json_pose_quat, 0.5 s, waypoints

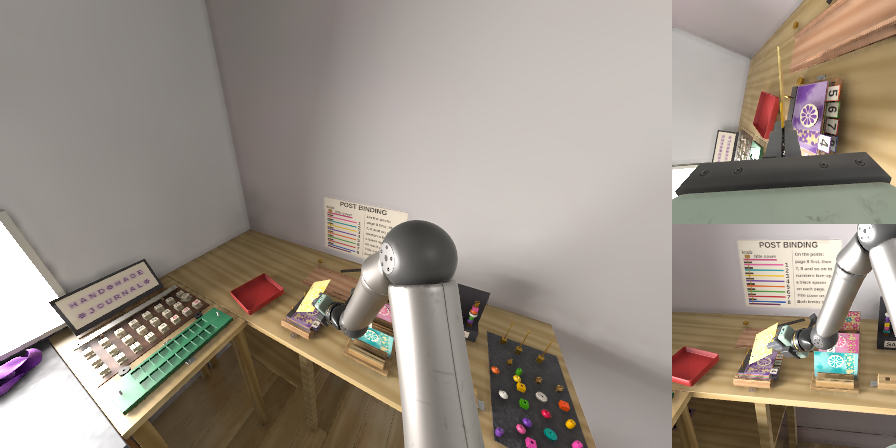R 598 135 130, 78 43 -46, -13 -60 -79, 2. Base. Camera 23 138 736, 88 -11 -46, -12 -99 0
{"arm": {"position": [0.598, 0.135, 0.130], "rotation": [0.371, -0.818, 0.247, -0.364], "gripper": 0.002}, "base": [0.000, 0.000, 0.000]}

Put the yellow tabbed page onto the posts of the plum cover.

{"arm": {"position": [0.601, 0.150, 0.114], "rotation": [0.510, -0.737, 0.309, -0.317], "gripper": 0.001}}
